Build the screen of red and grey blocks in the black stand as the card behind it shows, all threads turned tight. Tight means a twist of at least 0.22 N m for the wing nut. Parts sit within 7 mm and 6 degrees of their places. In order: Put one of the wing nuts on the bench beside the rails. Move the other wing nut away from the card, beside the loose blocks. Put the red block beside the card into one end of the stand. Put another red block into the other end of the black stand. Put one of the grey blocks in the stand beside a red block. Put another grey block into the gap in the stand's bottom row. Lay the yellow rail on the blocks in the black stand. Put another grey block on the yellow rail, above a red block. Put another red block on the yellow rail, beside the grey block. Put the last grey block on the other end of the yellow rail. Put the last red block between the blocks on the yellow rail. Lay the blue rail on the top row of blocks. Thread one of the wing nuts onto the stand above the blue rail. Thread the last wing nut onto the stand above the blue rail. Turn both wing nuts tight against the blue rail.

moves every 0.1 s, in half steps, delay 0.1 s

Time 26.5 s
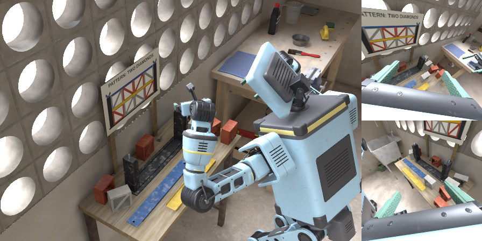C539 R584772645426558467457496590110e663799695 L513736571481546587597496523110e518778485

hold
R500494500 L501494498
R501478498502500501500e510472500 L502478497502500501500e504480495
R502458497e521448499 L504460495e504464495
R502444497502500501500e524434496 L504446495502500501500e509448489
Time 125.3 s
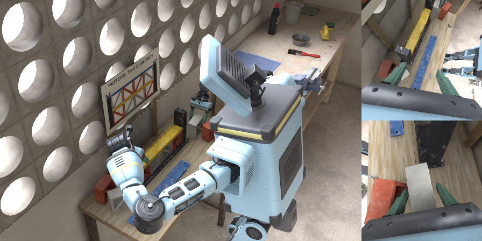C539 R527849678478587456412501548060e613784687 L459789547522582553592500461076e478757448

R500500500500500500460
R500500500500500500490
R500500500500500500490
R500500500500500500490
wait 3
R500474500
R503442500
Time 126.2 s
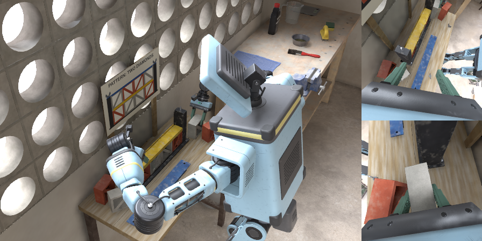C539 R527849678478587456412501548050e613784687 L459789547522582553592500461076e478757448

R503410502500500503500
R509392502
R512386501500502503500
R512388501
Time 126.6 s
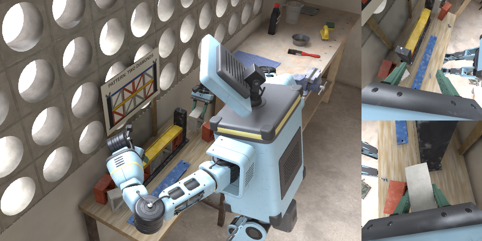C539 R528833678477587457412501548050e616778688 L459789547522582553592500461076e478757448

R510390497
R506390492502500501500e508460506
R503390490500502503500
R501390488500502503500
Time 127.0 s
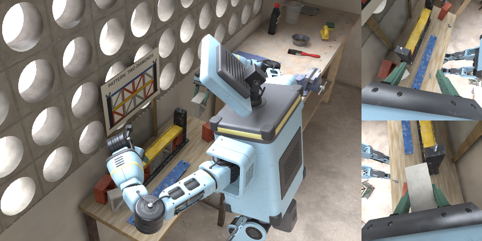C539 R530807678476588458413499549050e619767690 L459789547522582553592500461076e478757448

R498390483
R493392477500502503500
R488394470
R483396464
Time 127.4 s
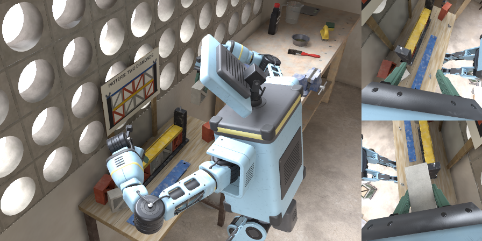C539 R529783674474587459414498550050e614762691 L459789547522582553592500461076e478757448

R475402458500502500500
R468410450502504501500e444464500
R457426438500504503500e437464496
R447444428499504502500e428472492
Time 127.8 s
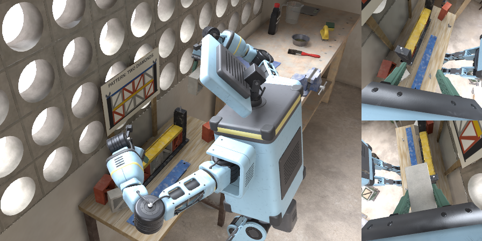C539 R523763664473588461415497552050e602754691 L459789547522582553592500461076e478757448

R437478425e426486488
R431508429499502502500e433498486
R434544441498502499500e444516487
R442570455498502499500e457530490
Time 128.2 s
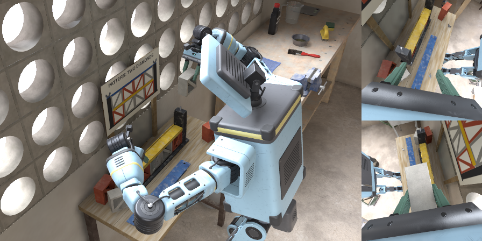C539 R511760650472588461416497554050e590753689 L459789547522582553592500461076e478756448

R452588470e473540492
R462596483497502500500e486546495
R470600497e495548496
R474606505497500498500e499550494 Le501494498
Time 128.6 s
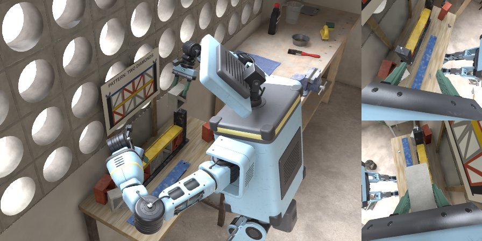C539 R500778642472588461416498555050e583760687 L459789547522582553592500461076e478757448

R480604512e504548495
R488604519498498499500e509546495
R492602524e511546496
R492588519e509538495
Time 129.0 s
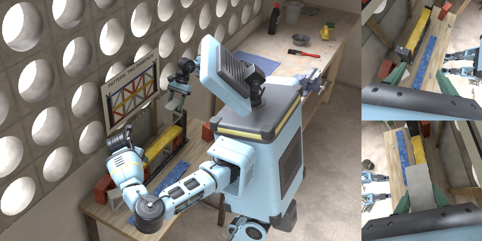C539 R495804645474587459416500554050e583773685 L459789547522582553592500462076e478756448

R496570512498500499500e506530495
R499546504e505518496
R502524501
R503510500
